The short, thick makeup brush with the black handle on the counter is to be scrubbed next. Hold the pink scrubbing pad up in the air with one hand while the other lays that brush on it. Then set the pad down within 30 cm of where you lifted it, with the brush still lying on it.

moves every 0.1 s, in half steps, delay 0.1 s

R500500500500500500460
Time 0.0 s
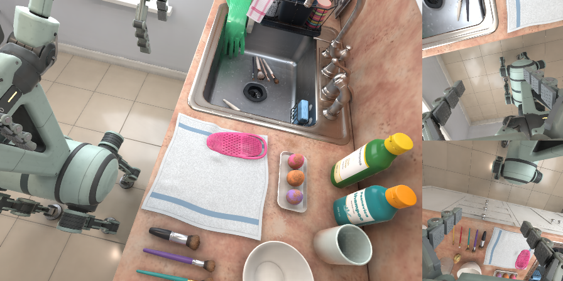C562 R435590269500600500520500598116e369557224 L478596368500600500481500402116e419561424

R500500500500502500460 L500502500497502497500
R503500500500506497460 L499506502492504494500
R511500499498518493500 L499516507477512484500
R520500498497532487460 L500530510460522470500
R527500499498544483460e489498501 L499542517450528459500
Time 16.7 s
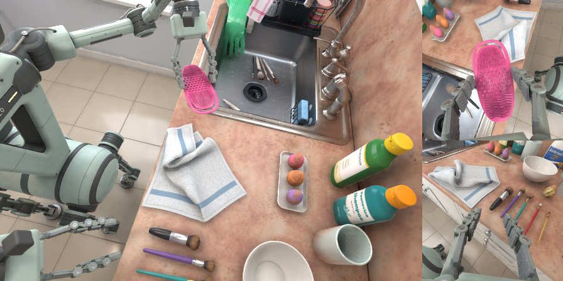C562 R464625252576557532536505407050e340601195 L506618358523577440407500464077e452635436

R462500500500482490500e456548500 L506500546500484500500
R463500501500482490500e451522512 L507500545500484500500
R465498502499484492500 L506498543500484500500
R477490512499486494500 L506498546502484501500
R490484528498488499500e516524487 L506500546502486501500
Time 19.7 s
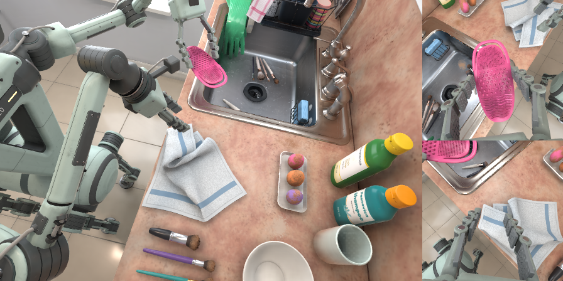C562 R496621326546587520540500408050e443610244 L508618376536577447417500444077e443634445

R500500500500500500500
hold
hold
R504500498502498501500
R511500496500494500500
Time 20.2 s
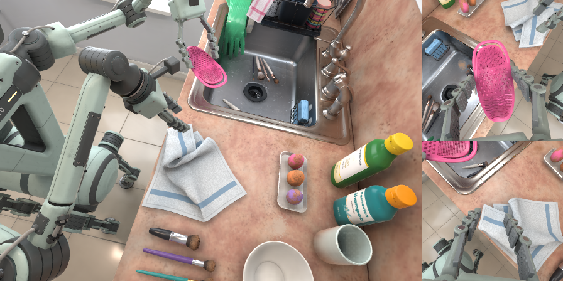C562 R496622326546587520540500408050e443610244 L508617376536577447417500444077e443634445

R526500487500486500500
R541500479500478500500
R558500470500470500500
R565502468500464500500
R561510470500466500500
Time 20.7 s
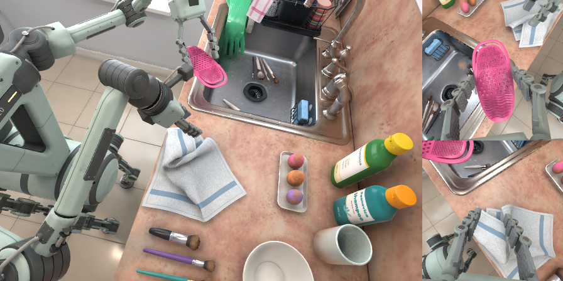C562 R505621322542587527555500416050e443613242 L508617376536577447417500444077e443634445

R549518478501474498500
R530530486501484498500
R515542491500492497500
R505548497
R502548501500500500500
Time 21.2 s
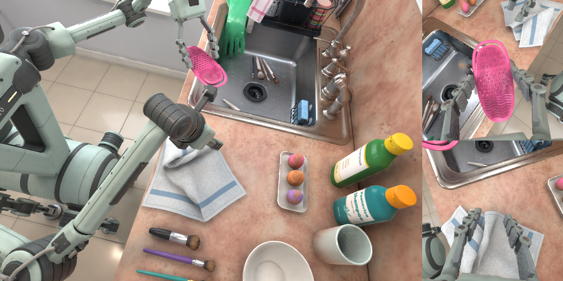C562 R516628316535587536571500430050e443618242 L508617376536577447417500444077e443634445

R499544502
R500536500
R501522498
R500510500
hold
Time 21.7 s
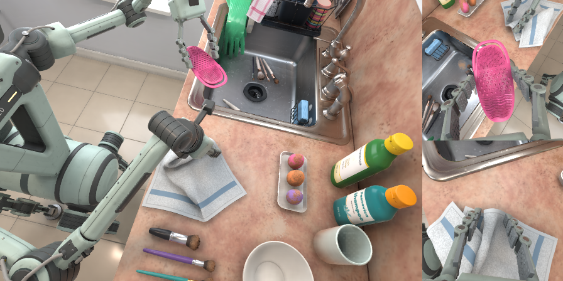C562 R516639316535587536571500430050e443624239 L508617376536577447417500444077e443634445

hold
R500500500500500500460
R500500500500500500460
R500500500500500500460
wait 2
R500500500500500500460
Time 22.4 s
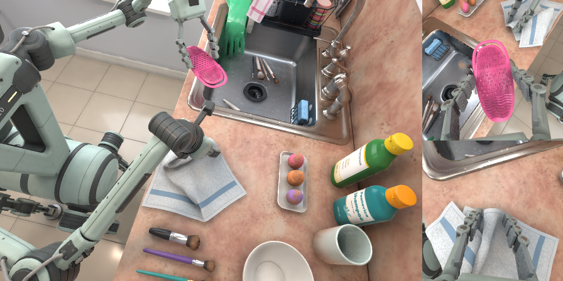C562 R516639316535587536571500430034e443624239 L508617376536577447417500444077e443634445

R500500500500500500490
R500500500500500500490
R500500500500500500494
R500500500500500500494
R500500500500500500492
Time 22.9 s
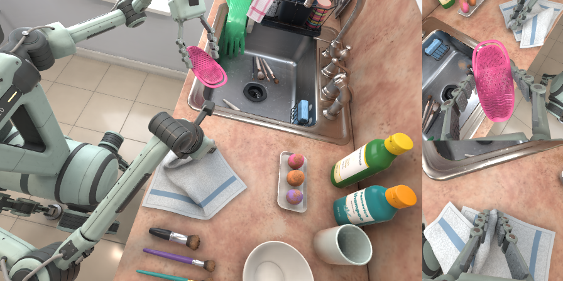C562 R516639316535587536571500430019e443624239 L508617376536577447417500444077e443634445

R500500500500500500478
hold
hold
hold
hold
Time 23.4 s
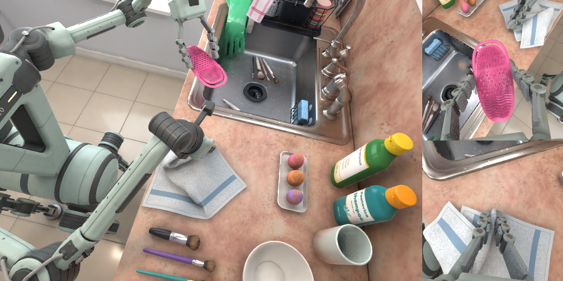C562 R516639316535587536571500430007e443624239 L508617376536577447417500444077e443634445

hold
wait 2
R500496500
R500492500
R500482500
R504472498500504500500
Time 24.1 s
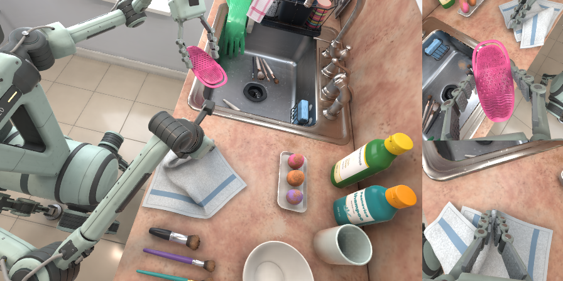C562 R516638316535587536571500430004e443623239 L508617376536577447417500444077e443634445

R514466496501512498500
R524468493503518497500
R534478489504526495500
R544490487504534495500
R550496484502538494500
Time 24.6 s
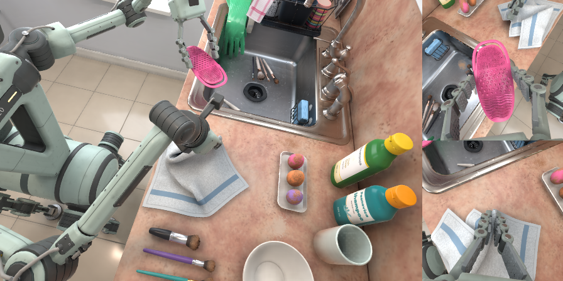C562 R521631315541585532562500421004e443619242 L508617376536577447417500444077e443634445

R552498483504540493500
R551500485504542493500
R551500485502542491500
R552498483500540490500
R551500482501540493500
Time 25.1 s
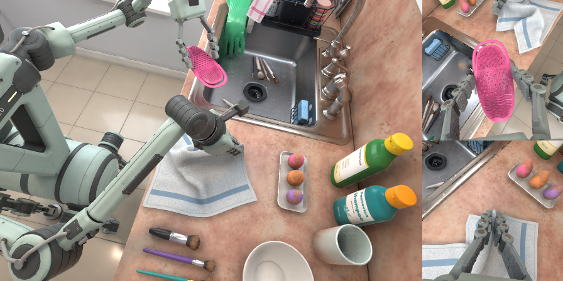C562 R537630310556582514525500403004e446615250 L508617376536577447417500444077e443634445

R550506484501540493500
R550514484499540492500
R545522486499536492500
R539528488499532492500
R526530490499522494500
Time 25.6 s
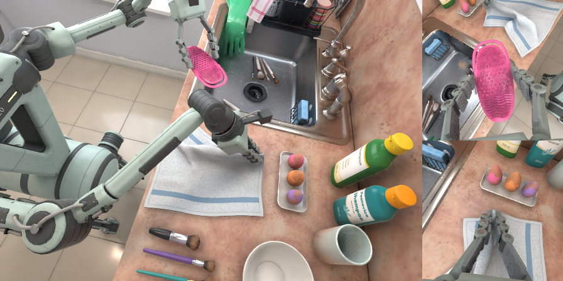C562 R550634306562578493490500401004e448614262 L508617376536577447417500444077e443634445

R517528496500514497500
R508518496
R503508500
hold
R500502500500502500500
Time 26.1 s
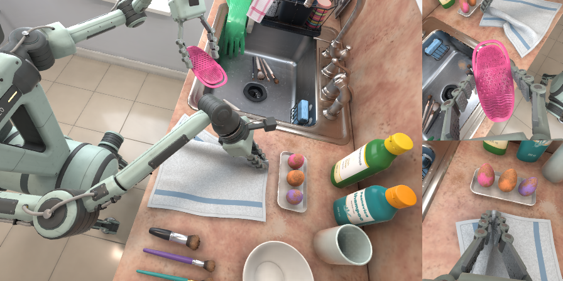C562 R553639305563577488481500402004e449615264 L508617376536577447417500444077e443634445

hold
hold
hold
R498496496
R496492492
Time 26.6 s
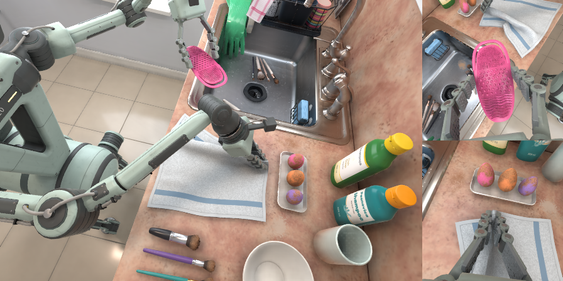C562 R553639304563577487480500402004e449615264 L508618376536577447417500444077e443634445

R494490482
R492492475
R491500470
R491508470
R495512478
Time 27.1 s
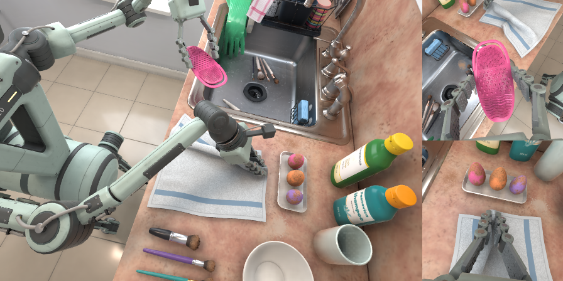C562 R551638298563576487480500402004e448616256 L508617376536577447417500444077e443634445

R499512489500500500540
R500508497500500500540
R498504499500500500540
R500502500500500500540
R500500500500500500535
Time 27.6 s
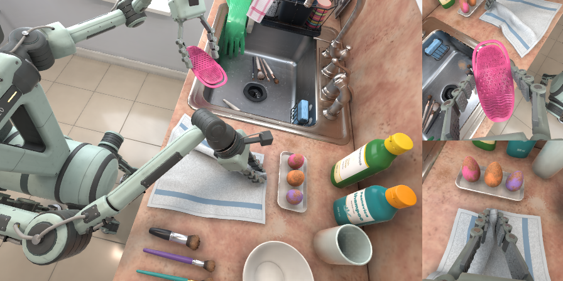C562 R551639296563576488481500402019e447617254 L508617376536577447417500444077e443634445

hold
hold
hold
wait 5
R500496500
R500488500
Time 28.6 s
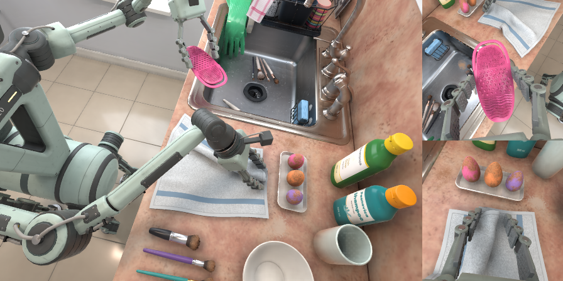C562 R551639296563576488481500402049e447617254 L508617376536577447417500444077e443634445

R500470500
R500454503
R495448512500494503500
R489450522500488503500
R482464534499478504500
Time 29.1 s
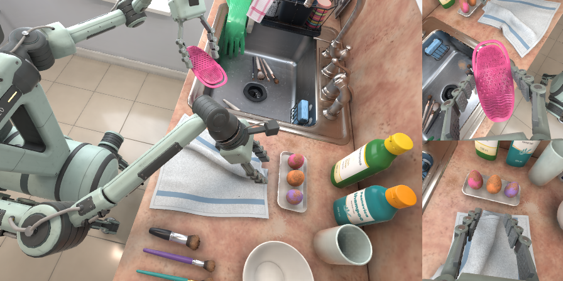C562 R550628299563577491485500401049e447610257 L508617376536577447417500444077e443634445

R474482548501470506500
R472494557502466507500
R470498558499464507500
R473500552499468507500e504510508
R479502542501476506500
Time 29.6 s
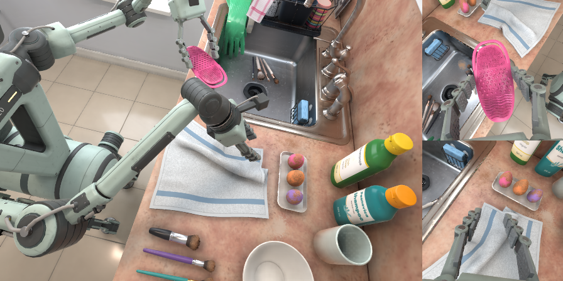C562 R543625312559581508513500401049e447610257 L508617376536577447417500444077e443634445

R487502525500484503500
R494500511499492502500
R497500503
hold
hold
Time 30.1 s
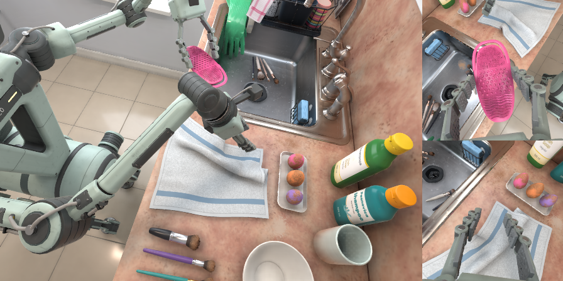C562 R540625317556582513524500403049e447611259 L508617376536577447417500444077e443634445

hold
R504500498501504498496
R510502498501508498500
R522512495500520497500
R533522491501532496500
R538538492499536494500
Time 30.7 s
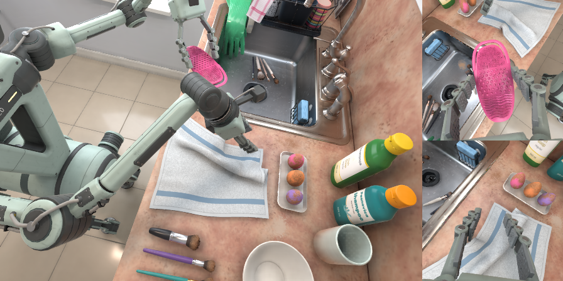C562 R544627316558581507512500401049e448611263 L508617376536577447417500444077e443634445

R536550491499536494500
R525550495499526494500
R513544497500512497500
R504530498500504497500
R503516500
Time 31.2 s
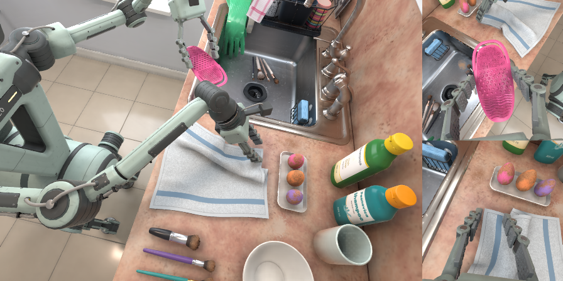C562 R551639314561579493489500401045e449616267 L508617376536577447417500444077e443634445

R500510500
hold
R500504500
R500504500502500501460
R500504500502500501460
R500504500502500501460
hold
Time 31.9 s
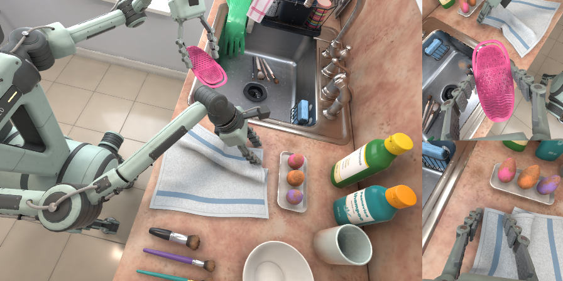C562 R551640314562579493489500401045e449616267 L508617376536577447417500444077e443634445

hold
R500504500500500500490
R500506500500500500490
R501506498500500503490
R501504498500500503490
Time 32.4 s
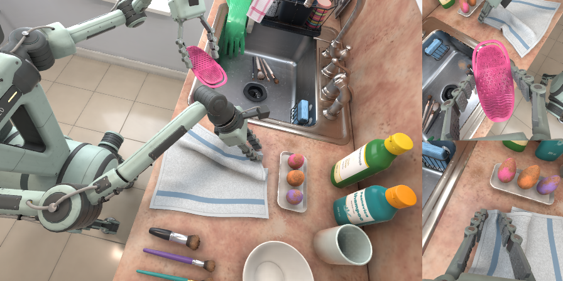C562 R551640314562578493489500401028e449616267 L508617376536577447417500444077e443634445

R500504500500500500490
hold
R500506500502500501490
R502504501502500501491
R502504501500500500491
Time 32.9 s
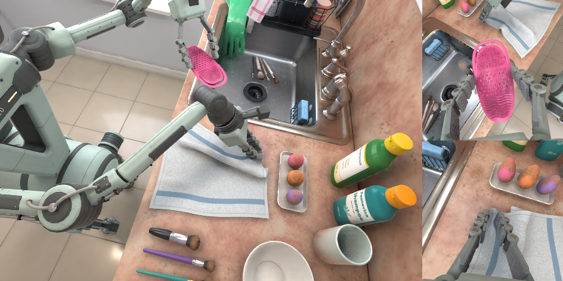C562 R550640314561579493489500401018e449616267 L508617376536577447417500444077e443634445

R500504500500500500491
R500504500500500503495
hold
R500504500500500500495
hold
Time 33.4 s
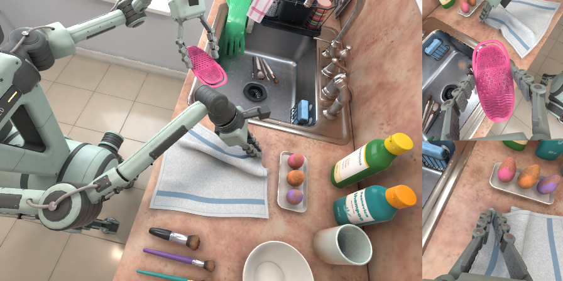C562 R551640314561579493489500401007e449616267 L508617376536577447417500444077e443634445

hold
hold
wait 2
R502500501
R502494501
R505486504
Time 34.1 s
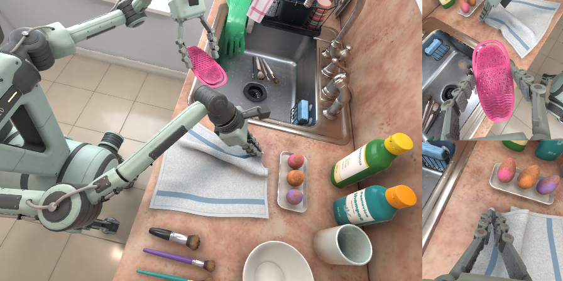C562 R551640314561579493489500401004e449616267 L508618376536577447417500444077e443634445

R508480509
R514484517
R521492522
R525500523
R527502524
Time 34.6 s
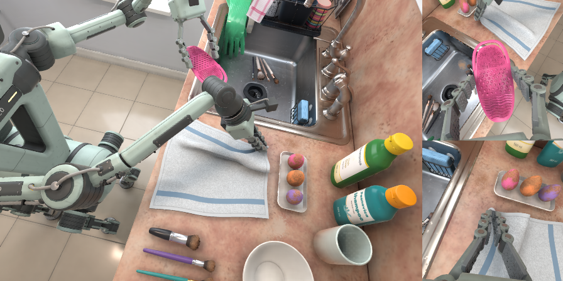C562 R555637319561579493489500401004e449613279 L508617376536577447417500444077e443634445

R522506523
R518508520
R511506512
R505504507500500500535
hold
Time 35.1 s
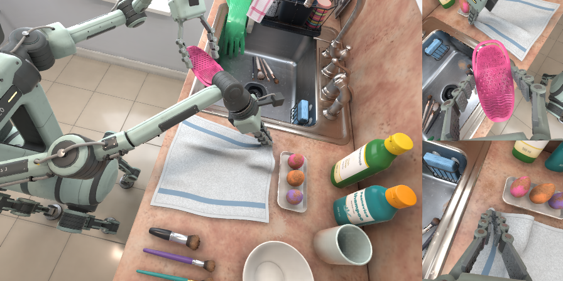C562 R559639323561579493489500401004e447611291 L508617376536577447417500444077e443634445

hold
hold
hold
hold
hold
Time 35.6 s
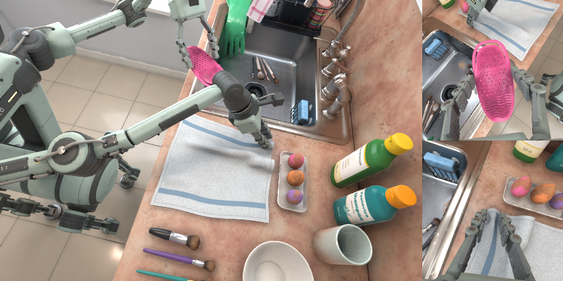C562 R559639323561579493489500401039e447611292 L508617376536577447417500444077e443634445

hold
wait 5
R500496500
R500490500
R500476500
R500462497
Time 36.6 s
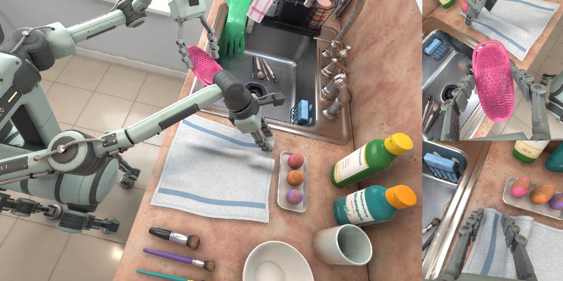C562 R559638323561579493489500401040e446610294 L508617376536577447417500444077e443634445

R495456488498502499500
R490460474500504497500
R488474449501508498500
R482488431500512500500
R475496423500512500500
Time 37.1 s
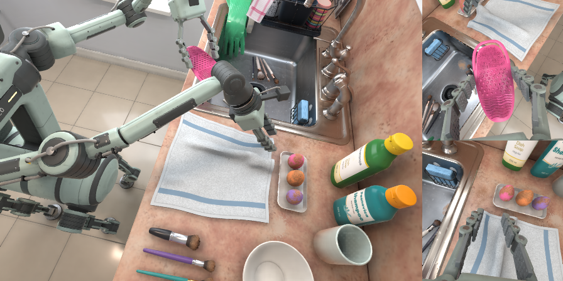C562 R557628315561578490484500401040e448607281 L508617376536577447417500444077e443634445

R473500416500512500500
R474502414500514500500
R473504416500514500500
R475504417498514499500
R475506417498514499500e488516433
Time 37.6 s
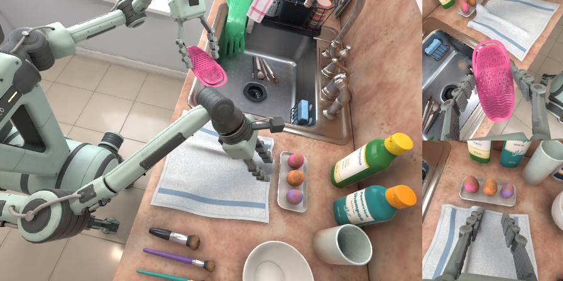C562 R550628292561577482472500404040e446610255 L508618376536577446417500444077e443634445

R477510430500512500500
R483514442500510500500
R491510464
R494506482
R497502495499502502500
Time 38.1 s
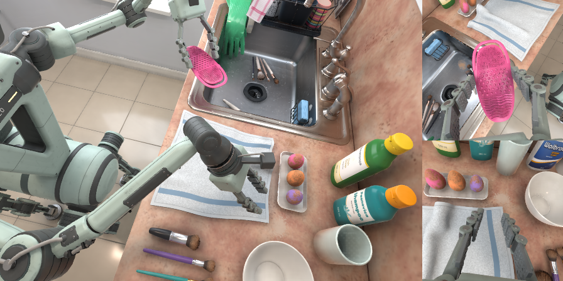C562 R545630277561576477464500407040e443613244 L508617376536577447417500444077e443634445

hold
hold
R504504501
R507510501
R514524499
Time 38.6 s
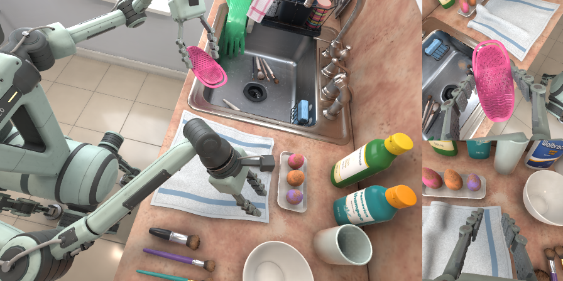C562 R545630277560576476463500407040e444613245 L508617376536577447417500444077e443634445

R518534497
R515540497
R510536498
R504526498
R500514500
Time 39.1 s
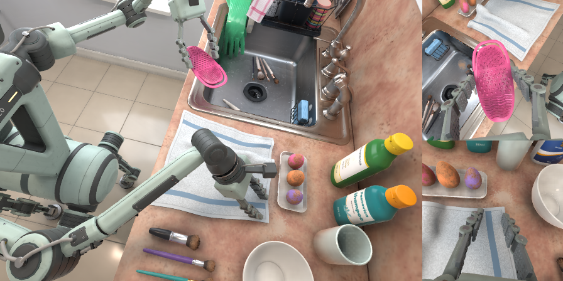C562 R549640276560577476463499407040e445618245 L508617376536577447417500444077e443634445

R498504496
R498504490502500501500
R492504478
R485504467
R483504460
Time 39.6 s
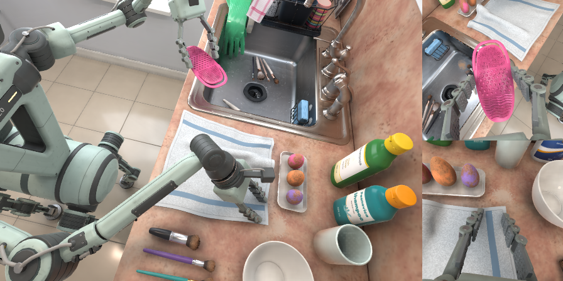C562 R548640274560576477464500407040e444618243 L508617376536577447417500444077e443634445

R485504462
R492504472
R496502483
R498496493
R498486496
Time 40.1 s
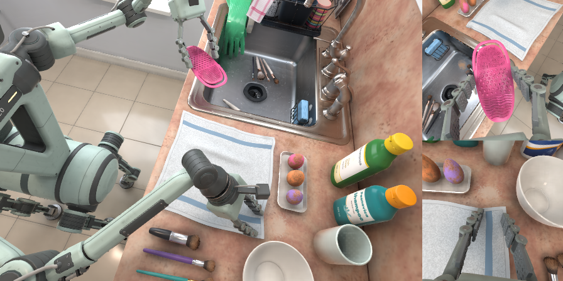C562 R545640266560577477464500407040e441619236 L508617376536577447417500444077e443634445

R498464499 L500498497500502500500
R494446501500500500494 L499498492
R480444499498498499500 L499500476500506500500
R461456494500496497500 L499500458500510500500
R438474488498496496500 L498500436500516500500
